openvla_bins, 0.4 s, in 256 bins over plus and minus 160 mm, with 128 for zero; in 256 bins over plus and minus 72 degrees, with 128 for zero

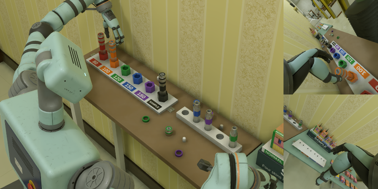R 251 234 1072, 5 74 67, 82 -41 39, 81, tips 13 -10 103, 18 89 104, 3 90 105. L -112 -218 1858, 5 74 67, -66 -48 57, 53, tips 14 -7 105, 20 -72 105, 5 -72 105. Base. Camera 1237, -5 -74 -67

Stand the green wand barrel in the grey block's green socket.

128 128 128 128 128 128 255 128 128 128 128 128 128 128 128 128 171 150 82 127 117 118 169 128 128 128 128 128 128 128 128 128 128 128 128
